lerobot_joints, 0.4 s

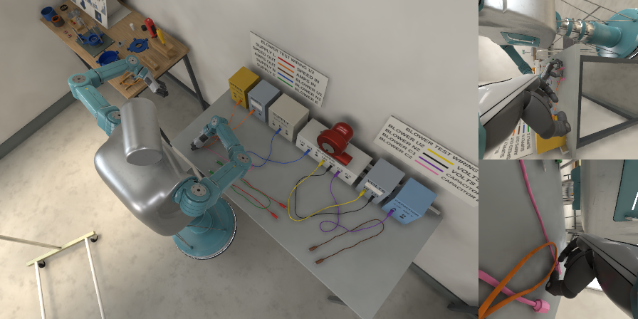R joints 59 -2 -85 68 107 -73 -141, 292 151 3, -7 64 -76, -99 -11 0, 13, tips 17 27 106, 18 66 108, 7 44 74. L joints 59 94 -75 93 148 -67 -153, 381 432 138, 58 -28 -77, 43 90 0, 13, tips 17 -27 107, 17 -67 108, 7 -44 74. Torso joints 352. Base. Camera 24 -628 1358, 23 35 -91, 68 -72 -11
{"right_j1.pos": 59.1, "right_j2.pos": -2.0, "right_j3.pos": -84.9, "right_j4.pos": 68.1, "right_j5.pos": 107.0, "right_j6.pos": -73.3, "right_j7.pos": -141.3, "right_grip.pos": 13, "right_thumb_x.pos": 17.4, "right_thumb_y.pos": 27.3, "right_thumb_z.pos": 106.3, "right_index_x.pos": 17.7, "right_index_y.pos": 66.2, "right_index_z.pos": 107.6, "right_middle_x.pos": 6.6, "right_middle_y.pos": 43.8, "right_middle_z.pos": 74.2, "left_j1.pos": 59.4, "left_j2.pos": 94.2, "left_j3.pos": -74.5, "left_j4.pos": 93.4, "left_j5.pos": 148.2, "left_j6.pos": -66.5, "left_j7.pos": -152.6, "left_grip.pos": 14, "left_thumb_x.pos": 17.1, "left_thumb_y.pos": -26.8, "left_thumb_z.pos": 106.9, "left_index_x.pos": 17.3, "left_index_y.pos": -66.7, "left_index_z.pos": 107.6, "left_middle_x.pos": 6.6, "left_middle_y.pos": -43.9, "left_middle_z.pos": 74.1, "t1.pos": 351.9, "forward.pos": 0.0, "left.pos": 0.0, "turn_left.pos": 0.0}

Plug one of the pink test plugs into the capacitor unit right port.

{"right_j1.pos": 58.8, "right_j2.pos": -2.2, "right_j3.pos": -85.0, "right_j4.pos": 67.3, "right_j5.pos": 106.8, "right_j6.pos": -73.3, "right_j7.pos": -142.0, "right_grip.pos": 8, "right_thumb_x.pos": 17.1, "right_thumb_y.pos": 31.4, "right_thumb_z.pos": 106.0, "right_index_x.pos": 17.6, "right_index_y.pos": 62.0, "right_index_z.pos": 107.3, "right_middle_x.pos": 6.6, "right_middle_y.pos": 43.9, "right_middle_z.pos": 74.4, "left_j1.pos": 59.4, "left_j2.pos": 94.1, "left_j3.pos": -74.5, "left_j4.pos": 93.3, "left_j5.pos": 148.2, "left_j6.pos": -66.6, "left_j7.pos": -152.6, "left_grip.pos": 14, "left_thumb_x.pos": 17.0, "left_thumb_y.pos": -26.7, "left_thumb_z.pos": 106.9, "left_index_x.pos": 17.4, "left_index_y.pos": -67.0, "left_index_z.pos": 107.7, "left_middle_x.pos": 6.6, "left_middle_y.pos": -43.9, "left_middle_z.pos": 74.2, "t1.pos": 351.9, "forward.pos": 0.0, "left.pos": 0.0, "turn_left.pos": 0.0}
